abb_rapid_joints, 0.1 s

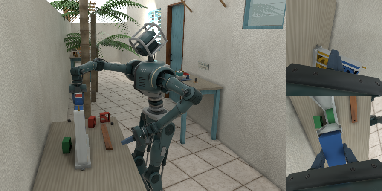R joints 103 6 -102 57 -73 88 151, 565 -28 395, 0 1 -100, -98 21 1, 48. L joints 28 88 -84 120 -69 -37 48, 403 345 225, 91 -24 -34, 33 -10 94, 0. Torso joints 487. Base. Camera 880 1500 865, -45 -85 -27, -88 47 0
T_ROB_R: MoveAbsJ [102.5,6.4,-101.6,56.8,-73.5,88.1,151.2], vmax, fine, tool0;
T_ROB_R: g_MoveTo 47.9;
T_ROB_L: MoveAbsJ [28.2,88.0,-84.5,120.3,-68.8,-37.4,48.5], vmax, fine, tool0;
T_ROB_L: g_MoveTo 0.0;
Set_torso [487.2];
Set_base [0.0,0.0,0.0];

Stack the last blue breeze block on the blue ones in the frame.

T_ROB_R: MoveAbsJ [100.8,6.8,-102.4,58.1,-74.5,86.0,151.9], vmax, fine, tool0;
T_ROB_R: g_MoveTo 37.9;
T_ROB_L: MoveAbsJ [28.2,88.0,-84.5,120.3,-69.0,-37.5,48.6], vmax, fine, tool0;
Set_base [-0.1,-0.2,0.0];
